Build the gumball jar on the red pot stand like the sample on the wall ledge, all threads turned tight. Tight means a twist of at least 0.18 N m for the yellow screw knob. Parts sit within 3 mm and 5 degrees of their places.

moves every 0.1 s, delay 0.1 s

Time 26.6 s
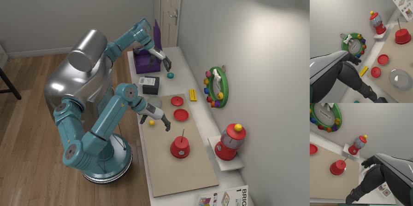C548 R498678386500600500598500478096t515488623i521606624m504606625e434660339 L504681491500600500402500522096t515512623i521394624m504394625e477656566

hold
R500497500 L500497500
R499490500e505502502 L499490500e505501496
R498481501e508500505 L498482500e507499494
R498475501500500499500e507493506 L498476500500500499500e506493492
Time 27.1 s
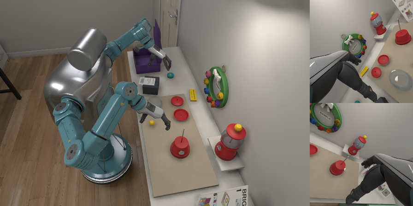C548 R498672386500600500598500478096t515488623i521606624m504606625e435660340 L503676491500600500402500522096t515512623i521394624m504394625e479656564

R499472500e506489508 L499472501e504490492
R500475500e505488507 L500474500e503488494
R501480500e503488506 L501479500e501488495
R501483500e502489505 L501483500e501489497
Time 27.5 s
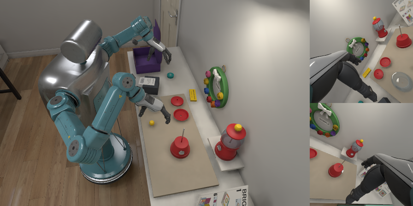C548 R498662386501600500598499478096t515488623i521606624m504606625e437655343 L503665491501600500402501522096t515512623i521394624m504394625e480651562

R501482500e503489506 L501483500e501490495
R501484500e503491506 L501484500e501492495
R501487500500500501500e503493506 L501486500500500501500e501493495
R501492499e503498505 L501492499e502497495
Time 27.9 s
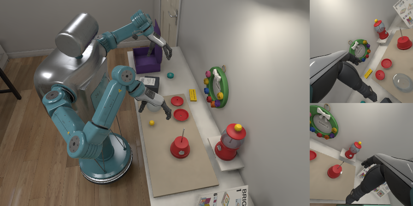C548 R498656386500600500598500478096t515488623i521606624m504606625e438651345 L503659491500600500402500522096t515512623i521394624m504394625e480648560

Re504503504 L501498499e502503496
R501501500
hold
hold
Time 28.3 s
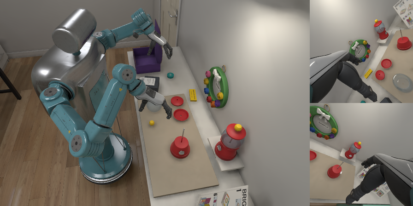C548 R499656386500600500598500478096t515488623i521606624m504606625e439652346 L504659491500600500402500522096t515512623i521394624m504394625e481648559

hold
R500500500 B501498500
B505491499
B510481498
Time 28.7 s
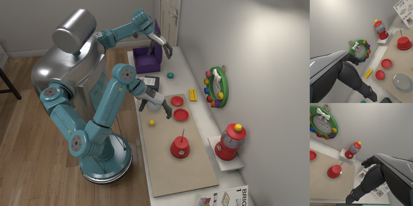C548 R499655384500600500598500478096t515488623i521606624m504606625e440652345 L504659489500600500402500522096t515512623i521394624m504394625e481648557

B516471496
B521462495
B524454494
B527449494
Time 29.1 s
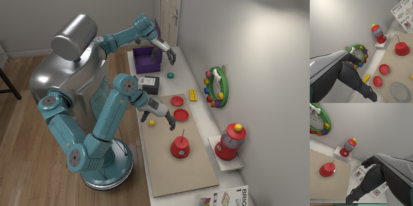C548 R502655366500600500597500477096t515488623i521606624m504606625e443652327 L509659470500600500403500523096t515512623i521394624m504394625e487648538

B529445494
B530443493
B531443493
B530444493
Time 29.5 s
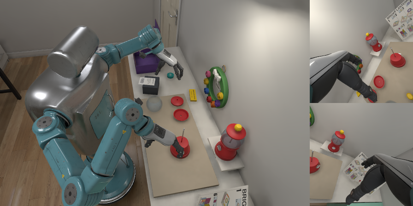C548 R508656336500600500597500475096t515488623i521606624m504606625e447652298 L517659440500600500403500525096t515512623i521394624m504394625e496648509

B528447494
B525453494
B522460495
B518467496
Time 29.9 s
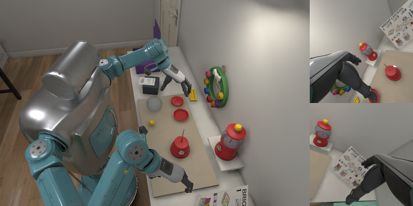C548 R512656310500600500596500473096t515488623i521606624m504606625e450652274 L523659414500600500404500527096t515512623i521394624m504394625e503648484

B513476497
B507486498
hold
hold
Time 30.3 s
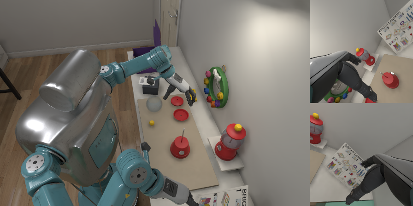C548 R513656302500600500596500472096t515488623i521606624m504606625e451652266 L524659406500600500404500528096t515512623i521394624m504394625e506648475

hold
hold
hold
hold
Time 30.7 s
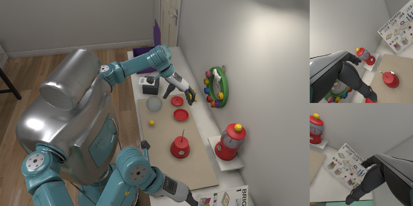C548 R513656302500600500596500472096t515488623i521606624m504606625e451652266 L524659406500600500404500528096t515512623i521394624m504394625e506648476

hold
Li500499500
Lt500505498i500494497m500497498
Lt499512494i500488494m500490494
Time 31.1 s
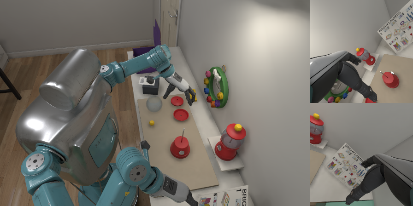C548 R513656303500600500596500472096t515488623i521606624m504606625e451652266 L524659407500600500404500528096t515513623i521394624m504393625e506648476

Lt499519489i500481488m500482489
Lt501520485i500480486m500482487
Lt498513489m500489491
Lt500506493i500492492m500492493
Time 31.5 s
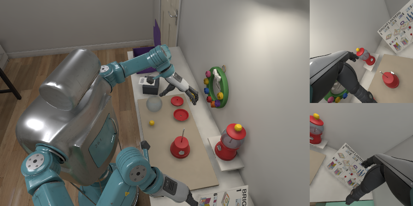C548 R513655303500600500596500472096t515488623i521606624m504606625e451652266 L524659407500600500404500528096t515534609i521374611m504374612e506648476

Lt500502497
hold
L501503502t501497503i500506505m500504504
L503512508499502500500t500491508i500512510m500511509e492506516
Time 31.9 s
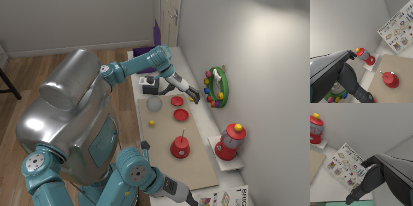C548 R513655302500600500596500472096t515488623i521606624m504606625e451652266 L525660407500600500404500528096t515535608i521373610m504372611e505649476

L505523516498504501500t500489509i500513510m500512510e484514531
L507535525497506502500t500490508i500507505m500512508
L509542531496507502500t500492505i500506504m500506504
L511544533496508501500m500504502
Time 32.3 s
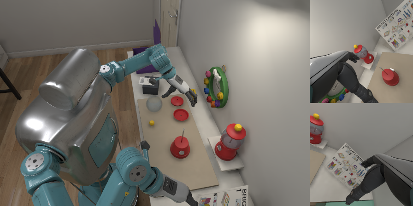C548 R513656303500600500596500472096t515488623i521606624m504606625e451652266 L528675418497600495407499537096t515523617i521384619m504385620e495657492

L511543534496508501500t500499501i500502501m500501500
L511543534496507501500t500498500i500508503m500505502
L511543534496507502500t500503498i500501500m500500501
L511544534496508502500t500498501m500499500
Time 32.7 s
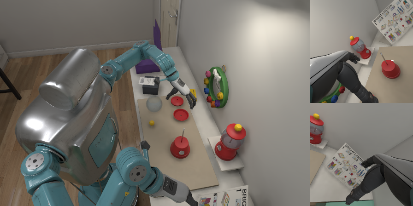C548 R513655303500600500596500472096t515488623i521606624m504606625e451652266 L531691430495599491411499546096t515521618i521390621m504388622e476660507

L512544534496507501500t500489504i500505502m500502500
L511544533496507501500t500498501i500498499m500499499
L511545532496508501500t500496501i500503501m500502501
L510547530496508501500t500505498i500496498m500498500
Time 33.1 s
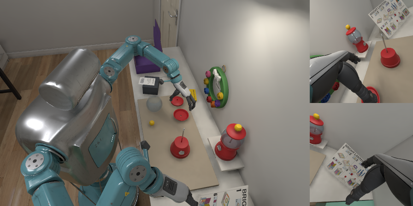C548 R513655303500600500596500472096t515488623i521606624m504606625e451652266 L536710444491599486417500556096t515517620i521389621m504387621e466657512

L510548528496507501500
L509548526496507501500i500497499
L508546524497507501500
L507538519498507501500
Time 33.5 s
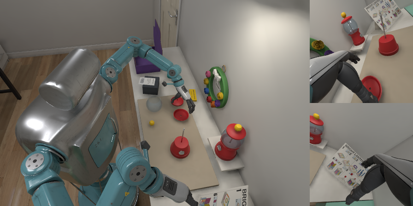C548 R513655303500600500596500472096t515488623i521606624m504606625e451652266 L539730455487597481423502564096t515520619i521387620m504386621e468661511

L505527513498505500500
L502514507
hold
hold
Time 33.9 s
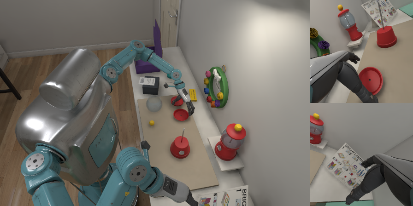C548 R513655303500600500596500472096t515488623i521606624m504606625e451652266 L541738459486597480426504567096t515520619i521387620m504386621e470664510

hold
hold
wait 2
L500510500
L501521501
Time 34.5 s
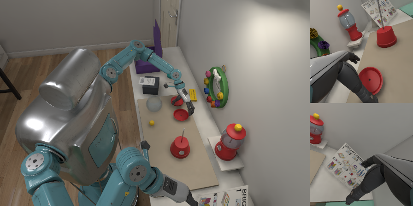C548 R513655303500600500596500472096t515488623i521606624m504606625e451652266 L541738459486597480426503567096t515520619i521387620m504386621e470665510

L501526501
L501523501
L500519500
L500513500
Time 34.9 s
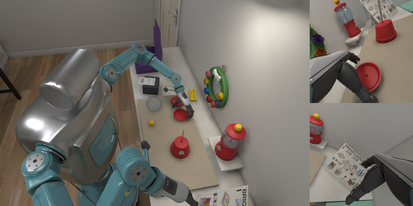C548 R513655303500600500596500472096t515488623i521606624m504606625e451652266 L541749459486597480426503567096t515520619i521387620m504386621e472669508

L500507500
hold
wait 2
Lt500496502i501507502m500507501
Lt500490505i501507503
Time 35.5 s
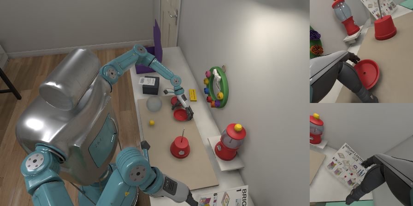C548 R513655303500600500596500472096t515488623i521606624m504606625e451652266 L541750459486597480426503567096t515520619i521387620m504386621e473670508

Lt500495502i501507502m500507501
Lt501497501i500507502m500507501
Lt501499500i500507502m500507501
Lt501497501i500507502m500507501
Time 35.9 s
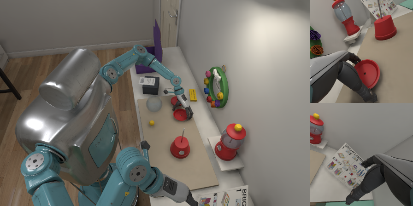C548 R513655303500600500596500472096t515488623i521606624m504606625e451652266 L541750459486597480426503567096t516513622i522396623m504396623e473670508

Lt501495502i500507502m500506501
Lt501493502i500507502m500506501
Lt501491502i500507501m500506501
Lt501489502i500507501m500506501
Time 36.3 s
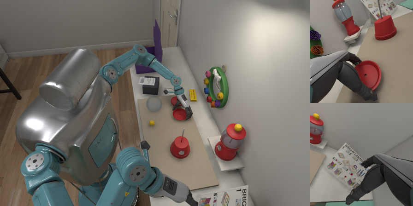C548 R513655303500600500596500472096t515488623i521606624m504606625e451652266 L541750459486597480426503567093t517511623i522401624m504404624e472670508

Lt501490502i500508501m500506501
Lm499506500
L500498500
L500488500t499491502m500505500
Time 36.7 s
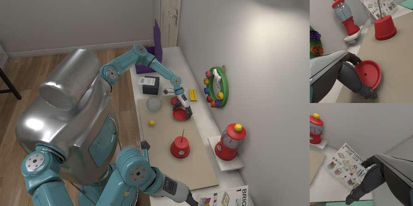C548 R513655303500600500596500472096t515488623i521606624m504606625e451652266 L541750459486597480426503567091t518509623i523401624m504406625e472670508

L500475498
L499461491500500501500
L499454484
L498453475499500501500
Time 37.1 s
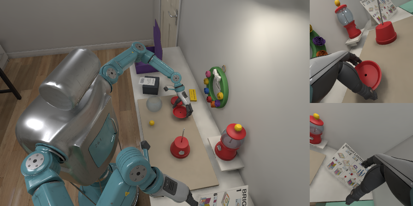C548 R513655303500600500596500472096t515488623i521606624m504606625e451652266 L541736456486597480426503567091t517511623i523401624m504407625e470664510

L497455467
L497457464499501501500
L497458464
L497458464499500501500
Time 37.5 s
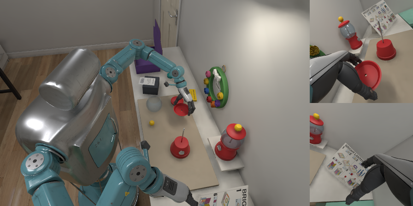C548 R513655303500600500596500472096t515488623i521606624m504606625e451652266 L539717442485597479426503567091t517511623i523401624m504407625e472662509

L497458463e516498492
L497458463499500501500e519497490
L497458463e522499487
L497463460498500501500e526502482
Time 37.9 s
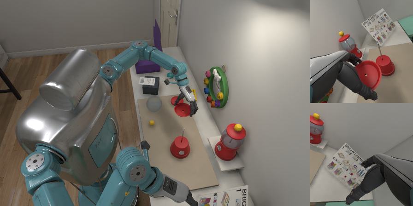C548 R513656303500600500596500472096t515488623i521606624m504606625e451652266 L538702428484596479426502567091t517511623i523401624m504407625e479662505

L497469456e528504479
L496483451
L496496449499500501500
L496505456
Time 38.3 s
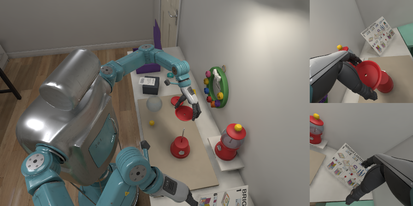C548 R513655303500600500596500472096t515488623i521606624m504606625e451652266 L537691409483596477426503567091t517511623i523401624m504407625e492664494

L497508468
L498506483
hold
hold
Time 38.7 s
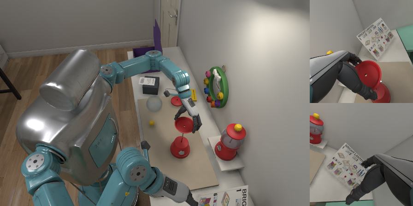C548 R513655303500600500596500472096t515488623i521606624m504606625e451652266 L536694397482596477426503567091t517511623i523401624m504407625e497666489

hold
L500500500
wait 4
L500502500
L500504501
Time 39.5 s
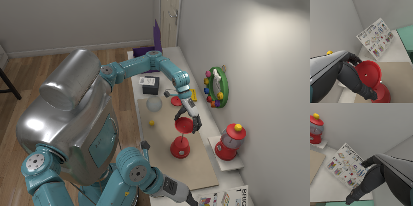C548 R513655303500600500596500472096t515488623i521606624m504606625e451652266 L536694397482596477426503567091t517511623i523401624m504407625e497667489

L500507501
L500509500
L500508500
L501506500
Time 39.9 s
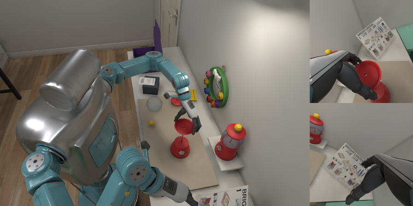C548 R513655303500600500596500472096t515488623i521606624m504606625e451652266 L536697397482596477426503567091t517511623i523401624m504407625e496668489

L500504500
hold
hold
hold
L500511500
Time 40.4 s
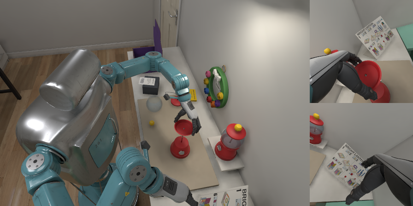C548 R513655303500600500596500472096t515488623i521606624m504606625e451652266 L536698397482596477426503567091t517511623i523401624m504407625e496668490

L500523500
L500533501
L500538501
L500540500
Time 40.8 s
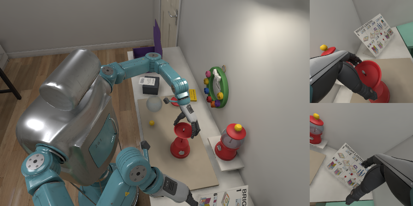C548 R513655303500600500596500472096t515488623i521606624m504606625e451652266 L536711398482596477426503567091t517511623i523401624m504407625e494673490

L500539500e497511499
L500534500
L500527500
L500519500
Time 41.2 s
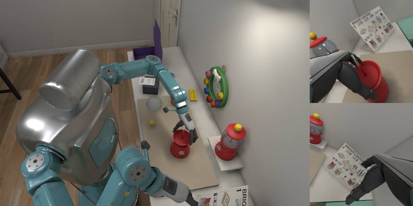C548 R513655303500600500596500472096t515488623i521606624m504606625e451652266 L536725398482596477426503567091t517511623i523401624m504407625e493677490

L500512500
L500506500
hold
hold
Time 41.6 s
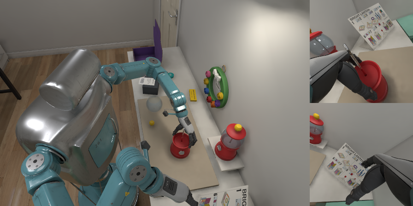C548 R513655303500600500596500472096t515488623i521606624m504606625e451652266 L536729398482596477426503567091t517511623i523401624m504407625e493679490

hold
L500500500t500495501i500504501m500502500
Lt500499500i500500501m500501500
Lt500501500i500499500m500499500
Lt500502500i500499500m500498500
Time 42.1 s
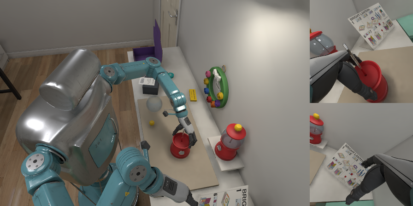C548 R513655303500600500596500472096t515488623i521606624m504606625e451652266 L536729398482596477426503567093t517511623i523400624m504406625e493679490

Lt500502500i500498500m500498500
Lt500502500i500497500m500497500
Lt499505498i499493499m500489500
L501499501t499508495i499490496m500485497
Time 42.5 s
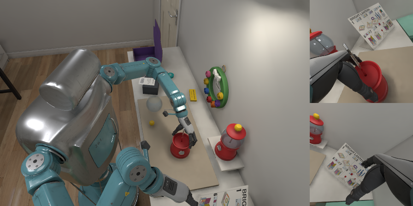C548 R513655303500600500596500472096t515488623i521606624m504606625e451652266 L536729397482596477426503567096t517514622i523397624m504403625e493679490

L504491505t499511493i499487493m500482494
L508482512500501500500t499513492i499486491m501483491
L510476522501506498500t497512491i499486490m501487491
L509476533501511497500t497507495m500490493
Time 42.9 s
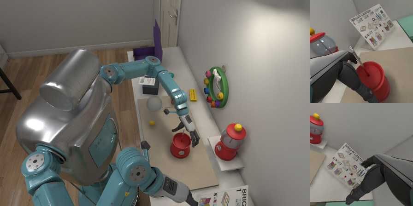C548 R513655302500600500596500472096t515488623i521606624m504606625e451652266 L538724401482596477427503568096t515528615i521382617m504382618e492675492

L502483542501515496500t498502498m500495496
L495493548502517496500t502500500i500499499
L492498550502517495500t502500500
L491500551502517495500
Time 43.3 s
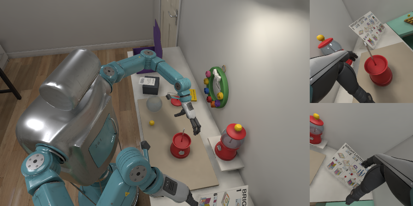C548 R513655303500600500596500472096t515488623i521606624m504606625e451652266 L538718419484597483443505582096t514532612i521375611m504375612e483669501

L487501550502518496500
L483501548503518496500
L478502546503518495500
L472503543502518495500
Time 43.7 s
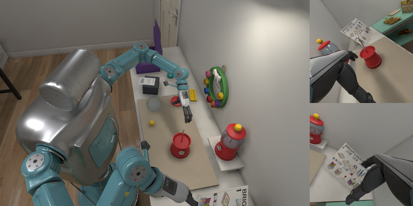C548 R513655303500600500596500472096t515488623i521606624m504606625e451652266 L532718440487599489466506594096t515532611i521375611m504375612e473663509

L466504539502517496500
L463505537503517496500
L462505536503517496500
L462504535502517495500e469478508
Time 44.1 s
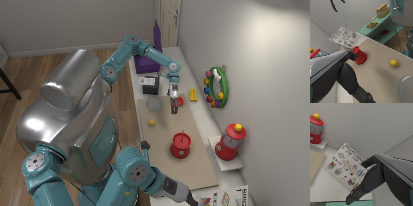C548 R513655303500600500596500472096t515488623i521606624m504606625e451652266 L518720457492600495491504600096t515532611i521375611m504375612e460653514

L461505534502517495500
L463505533502516496500
L469504528502514497500
L477503520501510498500
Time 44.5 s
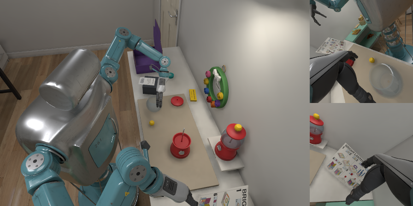C548 R513655303500600500596500472096t515488623i521606624m504606625e451652266 L501722473499600499517501599096t515532611i521375611m504375612e448645516

L488502511501506499500
hold
hold
hold
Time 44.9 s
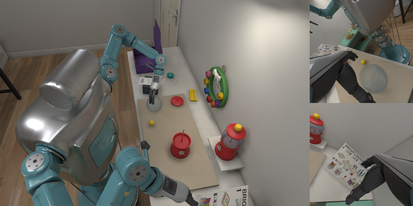C548 R513655303500600500596500472096t515488623i521606624m504606625e451652266 L498722475500600500522500598096t515532611i521375611m504375612e446643516

hold
hold
hold
L500509500
L500519500
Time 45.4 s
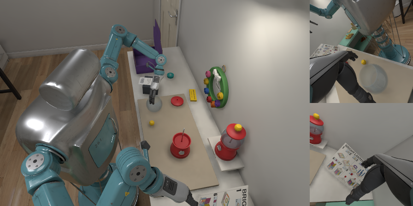C548 R513655302500600500596500472096t515488623i521606624m504606625e451652266 L498725475500600500522500598096t515532611i521375611m504375612e446644516

L500526500
L500528501
L499526500
L500521500
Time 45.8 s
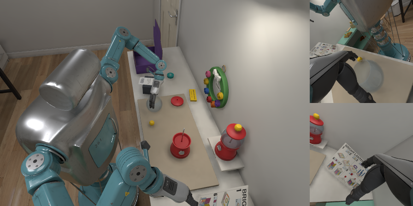C548 R513655303500600500596500472096t515488623i521606624m504606625e451652266 L498735475500600500522500598096t515532611i521375611m504375612e451648516

L500515500
L500511500
L499506500
L500502500
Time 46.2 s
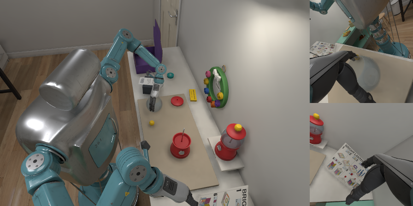C548 R513655303500600500596500472096t515488623i521606624m504606625e451652266 L497740475500600500522500598096t515532611i521375611m504375612e453650515

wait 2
Lt500494504i500505504m500504504
hold
Lt500495503i500505504m500505504
Li500505504m500506504
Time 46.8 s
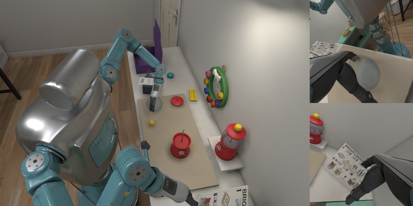C548 R513655303500600500596500472096t515488623i521606624m504606625e451652266 L498740475500600500522500598096t515527615i521380615m504379616e453650515

Li500505503
Li500506504m500505504
Lt500498501i500506503m500505503
Lt500496502i500499500m500505503
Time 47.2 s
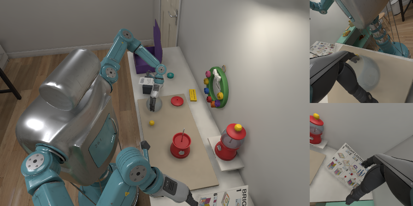C548 R513655302500600500596500472096t515488623i521606624m504606625e451652266 L497740475500600500522500598096t515525615i521385619m504385621e453650515

Lt500496503i500499499m500506503
Lt500496503m500502502
Lt500496502m500500499
Lt500496502m500499499
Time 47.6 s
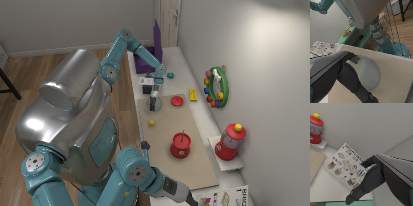C548 R513655303500600500596500472096t515488623i521606624m504606625e451652266 L498740475500600500522500598096t515519619i521384618m504387622e453650515

hold
hold
Lt500496503
hold
Lt500495503
